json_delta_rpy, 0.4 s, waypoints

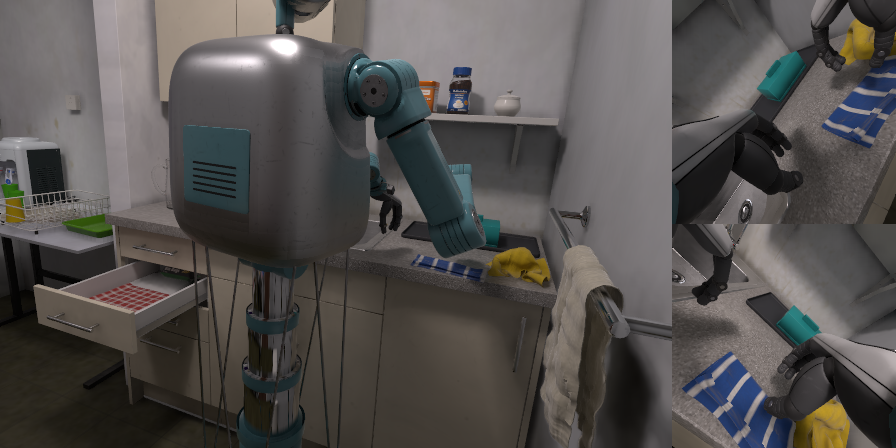R 480 -254 394, 8 1 -100, 98 19 9, 40, tips 15 19 124, 21 74 125, 4 75 125. L 455 -72 387, 3 0 -100, -99 16 -3, 35, tips 15 -22 124, 22 -72 126, 4 -71 125. Base. Camera -678 -601 706, 82 52 -25, 55 -83 5

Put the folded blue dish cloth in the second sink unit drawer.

{"right": {"position": {"x": -0.4, "y": 1.0, "z": 0.5}, "rotation": {"roll": -0.1, "pitch": 0.0, "yaw": 0.0}, "grip": 0.43, "thumb": {"thumb_x": 0.1, "thumb_y": -0.1, "thumb_z": 0.0}, "index": {"index_x": 0.0, "index_y": 0.1, "index_z": 0.0}, "middle": {"middle_x": 0.0, "middle_y": 0.1, "middle_z": 0.0}}, "left": {"position": {"x": -0.6, "y": 1.1, "z": 0.5}, "rotation": {"roll": -0.1, "pitch": -0.1, "yaw": 0.0}, "grip": 0.37, "thumb": {"thumb_x": 0.2, "thumb_y": -0.1, "thumb_z": 0.0}, "middle": {"middle_x": 0.0, "middle_y": 0.1, "middle_z": 0.0}}, "base": {"forward": 34.2, "left": -44.7, "turn_left": -1.5}}
